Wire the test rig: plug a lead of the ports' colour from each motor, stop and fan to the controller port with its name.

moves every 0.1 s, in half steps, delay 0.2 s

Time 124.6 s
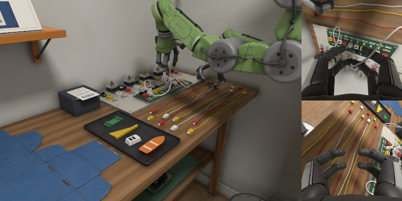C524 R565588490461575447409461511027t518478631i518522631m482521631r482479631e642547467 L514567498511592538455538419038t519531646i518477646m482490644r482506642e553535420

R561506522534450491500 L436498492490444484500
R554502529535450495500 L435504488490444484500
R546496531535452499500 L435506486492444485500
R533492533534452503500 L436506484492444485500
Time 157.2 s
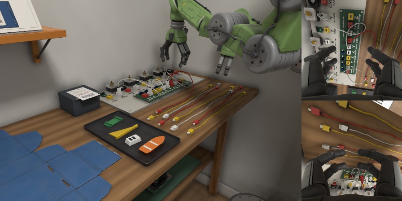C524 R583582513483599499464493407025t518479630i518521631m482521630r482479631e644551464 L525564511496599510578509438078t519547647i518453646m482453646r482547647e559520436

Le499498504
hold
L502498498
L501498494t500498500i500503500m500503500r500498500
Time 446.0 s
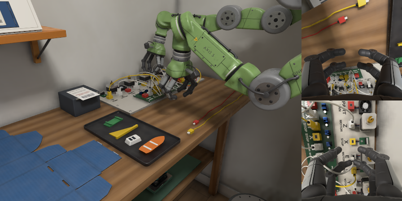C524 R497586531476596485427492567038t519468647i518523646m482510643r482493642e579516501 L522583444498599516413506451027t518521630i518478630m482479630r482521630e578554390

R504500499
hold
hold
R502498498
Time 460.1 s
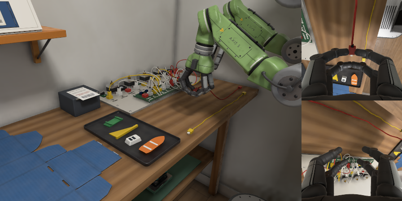C524 R565567503467592479468468411048t518469646i518533647m482521647r482482647e637542470 L536576444490598516575518436010t518513630i518487630m482494632r482505632e587548381

R463476476486498512500 L507510600555508486500
R471494479491500509500 L507518600554510488500
R478508483495500505500 L509524601554508488500
R486518486 L509528601552508488500
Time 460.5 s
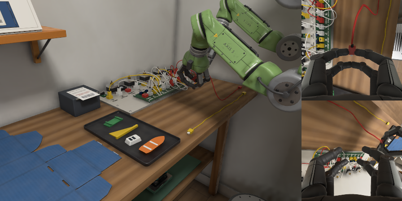C524 R557561499459586470472457414048t518469646i518533647m482521647r482482647e634542473 L538576466502586551574533442010t518513630i518487630m482495632r482505631e586554383

R492520489500500502500 L508530596550508487500
R496520489 L508528580542506490500
R499514492 L506522555529504494500
R501506496 L504512529517502496500
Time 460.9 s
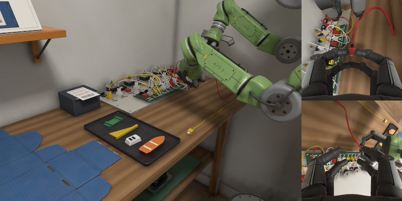C524 R553565496458585469473455415048t518469646i518533647m482521647r482482647e634545472 L540581487513562577574545451010t518513630i518487630m482495632r482505631e584561385

hold
L502502500t500494497i500510495m500512493r500488493
Lt500496498i500507497m500509495r500491495
Lt500497499i500506497m500508496r500492496e500516500
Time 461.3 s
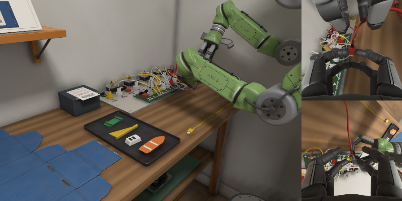C524 R553566495458585469473455415048t518469646i518533647m482521647r482482647e634546472 L540583493515554583575548455010t518513630i518487630m482495632r482505631e583562386

hold
hold
R501504496500500502500
R499512494499502504500
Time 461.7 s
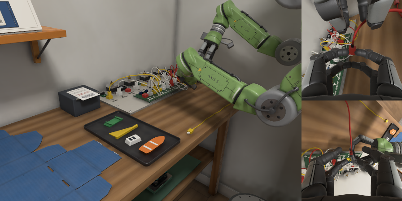C524 R553566495458585468473455415048t518469646i518533647m482521647r482482647e634546472 L540583493515554583575549455011t518513631i518487631m482494632r482506632e583563386

R495522491497502504500
R494530489497502506500
R492530489
R494528489500502502500
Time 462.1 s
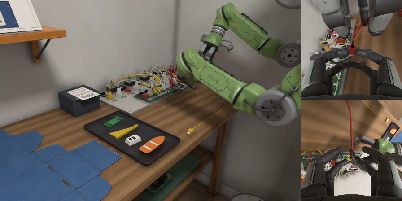C524 R552569494456584468473453416048t518469646i518533647m482521647r482482647e635549470 L540583493515554583575548455011t518513631i518487631m482494632r482506632e583563386

R494520489
R497514491
R499506496
hold
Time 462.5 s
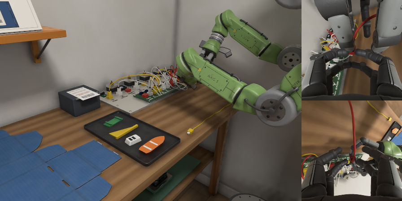C524 R550575492454583468473453416048t518469646i518533647m482521647r482482647e636552469 L540583493515554583575548455011t518513631i518487631m482494632r482506632e583563386

R500500498
hold
hold
Rm500493500r500507500
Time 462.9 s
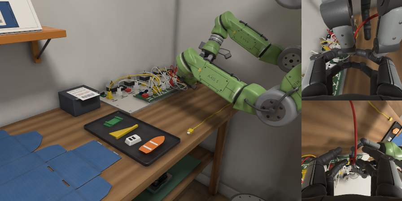C524 R550576492454583468473453416048t518469646i518533647m482521647r482482647e636552469 L540583493515554583575548455011t518513631i518487631m482494632r482506632e583563386

Rm500481493r500519492
Rm500481492r500519492
Rm500482492r500518491
Rm500482490r500518490
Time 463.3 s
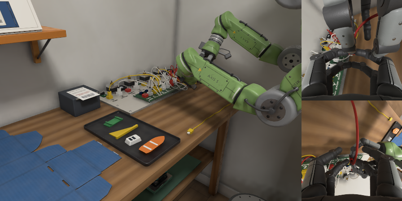C524 R550575492454583468473453416048t518469646i518533647m482510644r482492643e636552469 L540583493515554583575548455011t518513631i518487631m482494632r482506632e583563386

Rm500482490
hold
Lt500496498i500507497m500509495r500491495
Lt500495497i500508496m500510494r500490494
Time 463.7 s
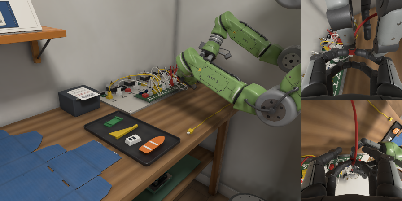C524 R550576492454583468473453416048t518469646i518533647m482509643r482493643e636552469 L540583493515554583575548455011t518513630i518487631m482494632r482506632e583563386

Lt500494497i500509496m500511493r500489493
Lt500494496i500510494m500512492r500488492
Lt500493496i500512494m500513491r500487491
Lm500514491r500486491
Lt500495498i500509496m500511494r500489494
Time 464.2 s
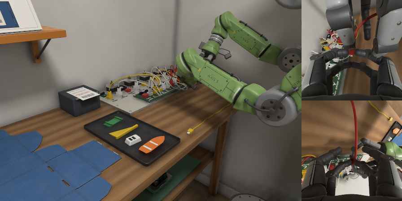C524 R550576492454583468473453416048t518469646i518533647m482509643r482493643e636552469 L540583493515554583575548455010t518513630i518487630m482494632r482505632e583563386

Lt500497499i500506498m500508496r500492496
Lt500498500i500503499m500505498r500496498
Lt500499500i500501500m500501500r500499500
Lt500501500i500499500m500499500r500501500
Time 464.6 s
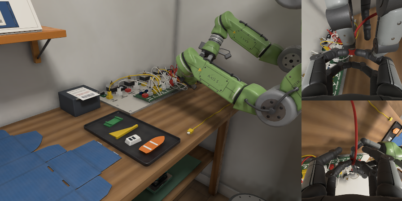C524 R550576492454583468473453416048t518469646i518533647m482509643r482493643e636552469 L540583493515554583575548455010t518513630i518486631m482494632r482506632e583563386

Lt500502499m500499499r500501499
Lt500502499i500498499m500498499r500502499
Lt500503499i500498499m500498499r500502499
Lt500507500i500492499m500489499r500510499
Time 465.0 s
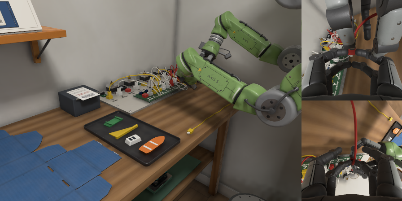C524 R550575492454583468473453416048t518469646i518533647m482509643r482493643e636552469 L540583493515554583575548455014t518515630i518485631m482493632r482507632e583563386

Lt500507501i500491500m500486499r500513499
L502498498t500504501i500495501
Lt500500501i500500501m500494500
Lm500498500
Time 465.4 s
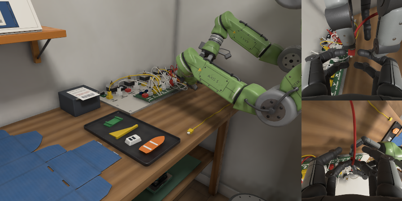C524 R550575492454583468473453416048t518469646i518533647m482509643r482493643e636552469 L540583493515554583575548455028t518522630i518477630m482482631r482517631e583563386

hold
hold
hold
L499496492
L497486479
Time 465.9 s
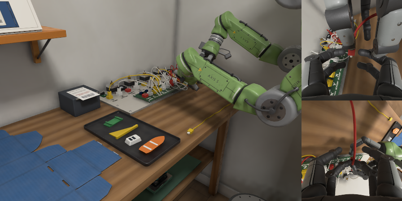C524 R550575492454583468473453416048t518469646i518533647m482509643r482493643e636552469 L540583493515554583575548455027t518521631i518478631m482478631r482521631e583563386

L500480460498504502500
L505478438493512505500
R500494500498504500500e500498500 L515486427487526508500e506498499
R493486507495514495500e491490505 L527504427478538511500
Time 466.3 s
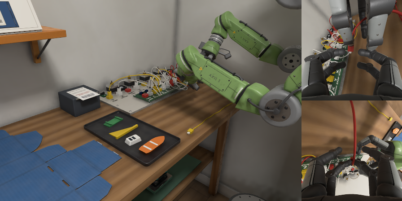C524 R550575492454583468473453416048t518469646i518533647m482509643r482493643e636552469 L540580485517555581573549451026t518521631i518479631m482478631r482521631e585562384

R484478514492526489500e482482511 L535518430474546514500e490492511
R475466520488538484500 L536522435473550516500
R470462522487548482500 L532524436473550518500
R464458521487550482500 L524520435475550518500
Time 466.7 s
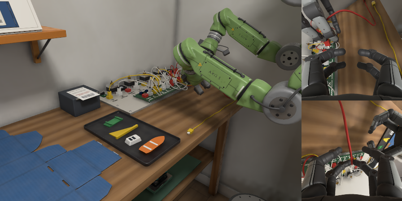C524 R547572495455584471456450425048t518469647i518533647m482509643r482493643e633549471 L547582470533570564549545426026t518521631i518479631m482478631r482521631e585561385

R462466512487550482500 L512516437477550521500
R457474502487550482500 L499512439480552523500
R451482492487550482500 L489510442482552526500
R444492481487550482500 L478508446486550528500
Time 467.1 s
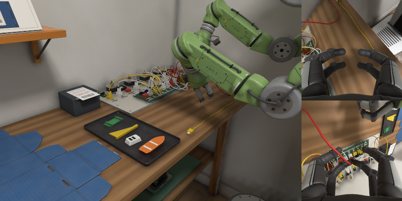C524 R540565498457587477429452448048t518469647i518533647m482509643r482493643e627543474 L550586458539582542518538409026t518521631i518479631m482478631r482521631e583558386

R439498473487550482500 L471504451489550531500
R438502466486550484500 L468500457492550529500
R436504466486550484500 L465496466493548529500
R437506464484550483500e468488497 L461494476497548530500e498480502
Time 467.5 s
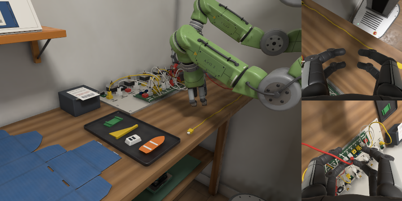C524 R526564493463591483409461487048t518469647i518533647m482509643r482493643e615536475 L543588446531593519473528408026t518521631i518479631m482478631r482521631e582550387

R437506464485550481500 L460490486501548531500e495496503
R434506466485550481500 L456486495505548531500e493508505
R434504466487550482500 L453484503507548531500e491514509
R436506466487550482500 L450484507510548530500e489512506
